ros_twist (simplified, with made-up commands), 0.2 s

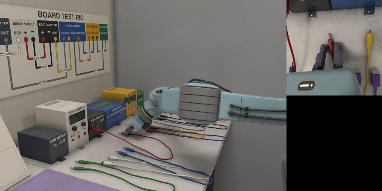R 738 -21 16, 69 14 -71, 20 -98 0, 21. Base. Camera 279 797 393, 42 -88 -24, -90 -43 0

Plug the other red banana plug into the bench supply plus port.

twist: {linear: {x: 0.001, y: -0.001, z: -0.006}, angular: {x: 0.00, y: 0.00, z: 0.00}}
gripper: {position: 0.021}
cmd_vel: {linear: {x: 0.000, y: 0.000}, angular: {z: 0.00}}
